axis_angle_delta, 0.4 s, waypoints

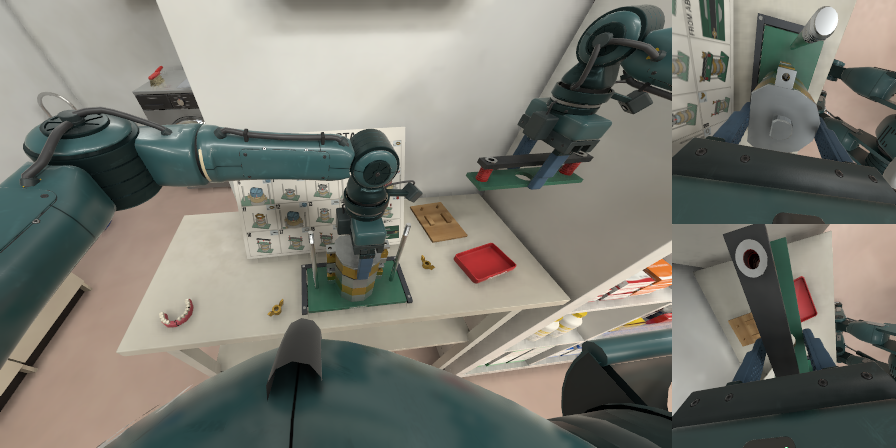R 448 -426 245, 0 -1 -100, -100 1 0, 52. L 379 -89 132, 0 1 -100, -100 2 0, 81. Base. Head -7 46. Camera 111 -11 500, 69 -9 -72, -12 -99 0

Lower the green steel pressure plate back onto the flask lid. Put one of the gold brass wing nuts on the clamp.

right position: -0.1 0.1 0.4; rotation: -0.31 -0.95 -0.05 0.1; gripper: 4.0
left position: -0.1 0.1 -0.1; rotation: -1.00 0.05 -0.01 0.6; gripper: 9.7
base: 0.0 0.0 0.0
head: 0.1 0.0
